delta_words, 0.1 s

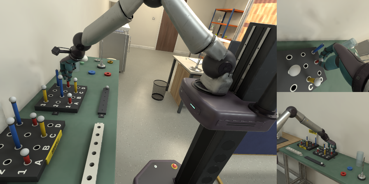R -314 355 714, 0 100 0, -78 0 63, 9, tips 15 35 125, 24 59 126, 6 59 126, -10 43 56, -22 42 51. Base. Camera 1283, 7 47 88, 99 -15 0

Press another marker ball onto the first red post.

R down 4 away 1 close 9t500499500i500499500m501500500r500500500l501499501 B500500500
